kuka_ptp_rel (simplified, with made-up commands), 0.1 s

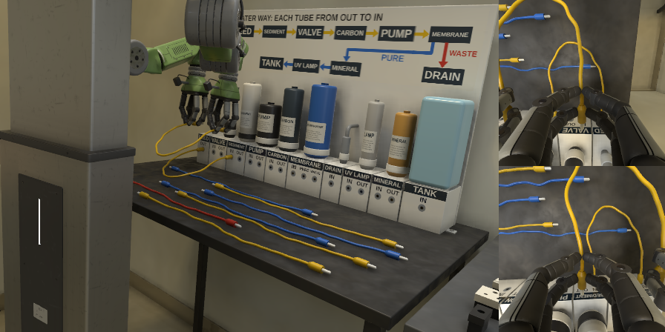R joints -28 -4 64 42 53 -132 -2, 467 34 167, -8 5 -100, 18 98 4, 0, tips 19 -8 147, 18 9 148, -18 11 146, -18 -12 146. L joints -4 -7 55 60 120 150 20, 488 162 169, -9 -2 -100, 22 98 -4, 0, tips 19 7 148, 18 -9 148, -18 -12 146, -18 12 146. Torso joints 843. Base. Camera -670 -747 351, 85 49 -21, 52 -85 9

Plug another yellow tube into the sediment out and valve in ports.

R: PTP_REL {A1 -0.17, A2 0.21, A3 -2.10, A4 1.18, A5 -2.32, A6 2.59, A7 -1.75}
R: GRIP(0.0)
L: PTP_REL {A1 0.13, A2 1.06, A3 -3.63, A4 2.02, A5 2.82, A6 -3.20, A7 2.48}
L: GRIP(0.6)
